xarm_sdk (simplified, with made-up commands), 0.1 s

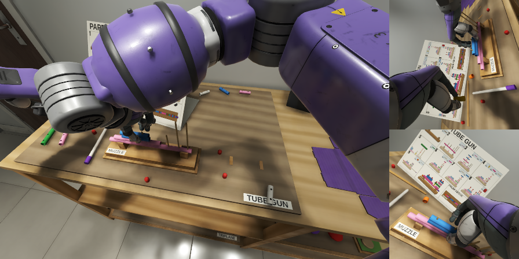R 472 52 112, 1 1 -100, 89 -46 0, 27, tips 14 26 124, 24 68 126, 6 68 125, -10 42 61. L 558 243 177, 49 13 -87, -25 97 0, 2, tips 15 -34 125, 16 -57 126, 7 -44 68, -10 -42 60. Base. Head -15 49. Camera 179 -20 429, 63 -17 -75, -26 -97 0
right.set_servo_cartesian([471.8, 51.8, 111.5, 179.8, -0.7, 62.6])
right.set_gripper_position(239)
right.move_thumb(14.5, 25.7, 124.0)
right.move_index(23.5, 67.7, 125.9)
right.move_middle(6.4, 67.8, 125.1)
right.move_ring(-9.9, 41.7, 61.3)
left.set_servo_cartesian([558.3, 243.0, 176.8, -179.9, 30.1, -165.2])
left.set_gripper_position(17)
left.move_thumb(14.7, -33.7, 124.7)
left.move_index(16.4, -56.9, 125.9)
left.move_middle(6.7, -44.2, 67.6)
left.move_ring(-9.8, -41.5, 59.7)
base.move(0.0, 0.0, 0.0)
head.move(-15.1, 49.0)

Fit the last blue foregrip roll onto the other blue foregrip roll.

right.set_gripper_position(241)
right.move_thumb(14.6, 25.1, 124.4)
right.move_index(23.5, 68.0, 125.9)
right.move_middle(6.4, 68.0, 125.1)
right.move_ring(-9.9, 40.6, 65.9)
left.set_gripper_position(0)
left.move_thumb(15.8, -39.6, 123.0)
left.move_index(17.0, -52.1, 124.4)
left.move_middle(6.6, -44.3, 67.1)
left.move_ring(-9.8, -41.9, 58.9)
base.move(0.0, 0.2, 0.0)
head.move(-15.0, 48.9)
